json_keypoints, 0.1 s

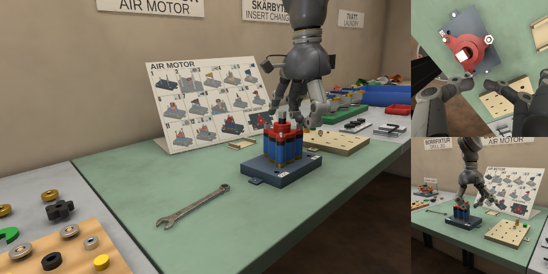R 466 -101 98, 0 0 -100, 84 -54 0, 18, tips 0 -23 158, 30 124 157, 0 18 160, -30 124 157. Base. Camera 160 424 250, 76 -58 -28, -62 -78 -7
{"arm": {"points": [466.7, -101.2, 218.4, 450.2, -91.2, 98.5, 482.0, -111.3, 98.3], "thumb": [0.0, -22.6, 158.1], "index": [30.3, 124.3, 157.1], "middle": [0.0, 18.3, 159.5], "ring": [-30.3, 124.5, 157.2]}, "base": [0.0, 0.0, 0.000]}

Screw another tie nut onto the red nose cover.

{"arm": {"points": [467.8, -91.7, 218.7, 451.0, -81.4, 98.8, 483.8, -102.2, 98.7], "thumb": [0.0, -22.5, 157.3], "index": [30.3, 123.9, 157.6], "middle": [0.0, 20.2, 160.1], "ring": [-30.3, 124.9, 156.7]}}
